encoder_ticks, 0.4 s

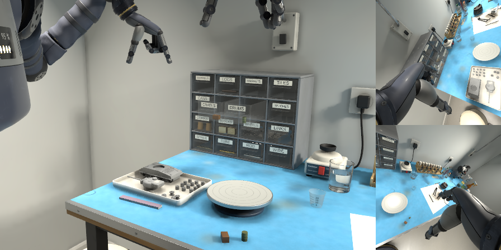R joints 115 6 -86 97 -101 94 -89, 476 87 426, 0 0 -100, 100 0 0, 96, tips 15 -12 123, 21 106 124, 4 106 125, -13 107 122, -28 104 102. L joints -23 64 63 116 79 -96 2, 360 520 347, 0 0 -100, -100 0 0, 71, tips 15 12 123, 16 -105 124, 6 -44 79, -10 -40 70, -22 -39 66. Torso joints 736. Camera 267 -512 376, 19 96 -21, 98 -20 1
3359,2114,1065,3152,895,3115,1031,96,15,-12,123,21,106,124,4,106,125,-13,107,122,-28,104,102,1785,2771,2770,3373,2944,954,2075,71,15,12,123,16,-105,124,6,-44,79,-10,-40,70,-22,-39,66,736

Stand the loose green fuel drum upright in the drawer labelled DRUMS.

3359,2113,1065,3151,895,3115,1030,96,15,-12,123,21,106,124,4,106,125,-13,107,122,-28,104,102,1784,2767,2755,3382,2943,965,2074,56,15,0,124,15,-94,125,6,-44,74,-10,-40,66,-21,-39,59,736
